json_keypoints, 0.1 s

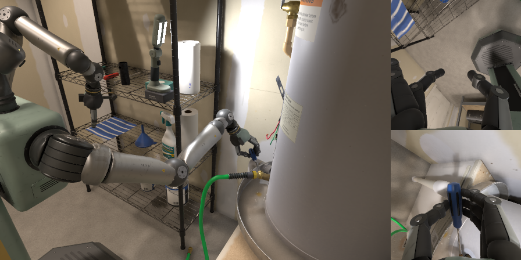R 783 -482 685, 35 -48 -80, 49 -64 59, 18, tips 0 -19 144, 23 16 146, 0 17 146, -23 17 146. L 382 107 866, 1 32 -95, -55 -79 -27, 45, tips 0 33 145, 23 -103 129, 0 -30 146, -23 -101 131. Camera -193 -815 1355, 73 49 -48, 55 -83 0
{"right": {"points": [741.7, -424.5, 781.5, 773.9, -470.1, 673.6, 792.4, -494.7, 696.3], "thumb": [0.0, -19.0, 144.1], "index": [23.0, 16.3, 146.0], "middle": [0.0, 16.9, 146.4], "ring": [-23.0, 17.4, 146.2]}, "left": {"points": [380.7, 69.2, 979.8, 364.4, 81.3, 857.2, 400.1, 132.7, 874.7], "thumb": [0.0, 32.6, 144.6], "index": [23.0, -102.6, 129.1], "middle": [0.0, -30.1, 146.2], "ring": [-23.0, -101.0, 130.6]}}

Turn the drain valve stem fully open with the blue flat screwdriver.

{"right": {"points": [733.0, -413.8, 768.7, 777.7, -476.7, 676.1, 787.7, -489.5, 692.5], "thumb": [0.0, 9.9, 129.1], "index": [23.0, 1.1, 140.0], "middle": [0.0, 0.7, 140.2], "ring": [-23.0, 0.6, 139.7]}, "left": {"points": [380.5, 69.1, 980.0, 364.1, 81.1, 857.3, 400.0, 132.8, 875.0], "thumb": [0.0, 32.7, 144.6], "index": [23.0, -102.2, 129.8], "middle": [0.0, -29.9, 146.1], "ring": [-23.0, -103.6, 128.1]}}
